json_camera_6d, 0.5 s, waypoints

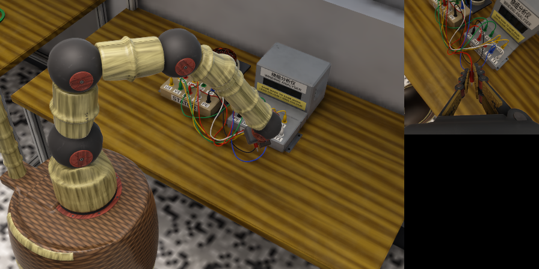R 171 13 1830, -3 15 99, 95 -30 8, 10. Base. Camera 1511, 1 -68 -73
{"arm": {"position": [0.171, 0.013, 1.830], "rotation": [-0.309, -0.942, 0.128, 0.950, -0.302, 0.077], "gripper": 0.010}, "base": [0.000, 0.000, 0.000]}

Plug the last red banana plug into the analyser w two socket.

{"arm": {"position": [0.193, -0.079, 1.880], "rotation": [-0.104, -0.933, -0.345, 0.991, -0.067, -0.116], "gripper": 0.000}, "base": [0.000, 0.000, 0.000]}
